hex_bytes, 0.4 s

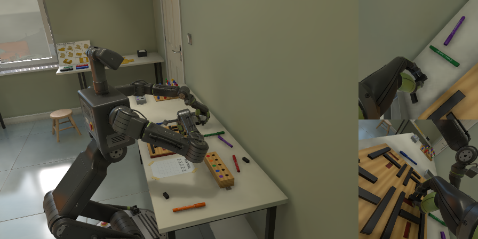R -36 772 1484, 8 97 23, -20 -21 96, 10, tips 15 33 124, 24 57 126, 7 58 126, -10 43 56, -22 42 51. L 93 784 1638, 1 100 0, -100 1 1, 10, tips 15 -35 124, 23 -61 125, 6 -60 125, -10 -42 57, -21 -41 52. Base. Camera 832, -3 42 91, 100 7 0

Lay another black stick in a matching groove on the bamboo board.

8037FF7FD800800800FFF8008008008008008008008008008008008008008008008017F76747E7814801FFF8008008008008008008008008007F57F37F2800800800800800800
